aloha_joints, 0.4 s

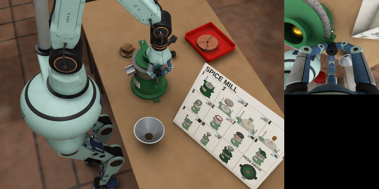R joints 17 0 133 4 39 71, 294 -93 202, 0 0 -100, -2 -100 0, 24, tips 0 -20 146, 19 9 146, -17 10 145. Torso joints 269. Base. Camera -63 -894 1275, 20 54 -82, 94 -34 0
[0.302, 0.002, 2.328, 0.070, 0.681, 1.232, 0.17, 0.000, -0.020, 0.146, 0.019, 0.009, 0.146, -0.017, 0.010, 0.145, 0.269, 0.000, 0.000, 0.000]

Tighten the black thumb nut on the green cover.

[0.303, -0.003, 2.331, 0.075, 0.678, 2.071, 0.07, 0.000, 0.000, 0.136, -0.007, -0.004, 0.129, 0.006, -0.004, 0.130, 0.269, 0.000, 0.000, 0.000]
